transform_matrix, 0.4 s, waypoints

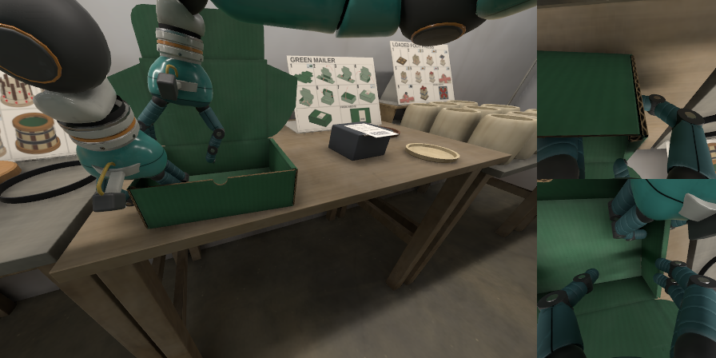R 528 47 863, 2 20 -98, 4 98 20, 76, tips 0 -47 146, 12 46 146, -12 45 147. L 481 102 796, 38 4 -93, 2 100 5, 9, tips 0 14 129, 12 -13 129, -12 -12 130. Base. Head -15 31. Camera 189 -24 992, 83 -22 -52, -26 -97 0
right matrix: -0.999 0.041 0.025 0.528 0.045 0.978 0.203 0.047 -0.016 0.204 -0.979 0.863; gripper: 0.076; thumb: 0.000 -0.047 0.146; index: 0.012 0.046 0.146; middle: -0.012 0.045 0.147
left matrix: -0.927 0.016 0.375 0.481 0.035 0.998 0.044 0.102 -0.374 0.054 -0.926 0.796; gripper: 0.009; thumb: 0.000 0.014 0.129; index: 0.012 -0.013 0.129; middle: -0.012 -0.012 0.130
base: 0.000 0.000 0.000
head: -0.263 0.542

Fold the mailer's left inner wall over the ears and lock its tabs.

right matrix: -0.999 0.048 0.026 0.528 0.051 0.986 0.161 0.044 -0.018 0.163 -0.987 0.851; gripper: 0.073; index: 0.012 0.040 0.148; middle: -0.012 0.045 0.146
left matrix: -0.927 0.016 0.375 0.482 0.035 0.998 0.044 0.103 -0.374 0.054 -0.926 0.808; gripper: 0.024; thumb: 0.000 0.023 0.130; index: 0.012 -0.020 0.130; middle: -0.012 -0.018 0.130
head: -0.261 0.542
